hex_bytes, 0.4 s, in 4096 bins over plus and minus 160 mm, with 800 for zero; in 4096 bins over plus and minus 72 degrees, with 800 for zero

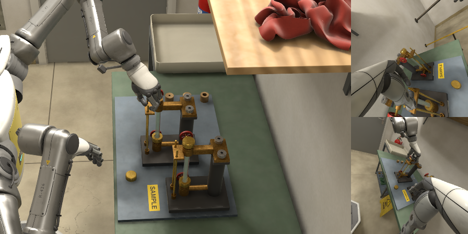R -219 1175 1027, 0 100 0, 70 0 71, 104, tips 9 -10 133, 25 112 135, 7 113 135, -11 113 131. L -26 1221 1348, 17 98 6, -71 8 70, 5, tips 17 -35 122, 18 -67 124, 7 -47 78, -11 -43 70. Base. Camera 1472, 3 68 73, 100 -5 0

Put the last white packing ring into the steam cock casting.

8008008008008008000008008008008008008008008008008008008007BD7DB65D800800800F278008008008008008008017F780D800800800800800800
